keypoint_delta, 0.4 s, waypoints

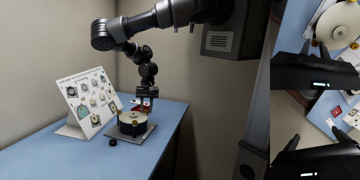R 289 -9 1198, 0 100 0, -88 0 -48, 110. L 67 385 916, 0 100 0, -100 0 4, 32. Base. Camera 479, 1 29 96, 100 -2 0

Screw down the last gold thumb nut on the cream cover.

R500500500500500500500500500 L500500500533500489466500510 B500500500
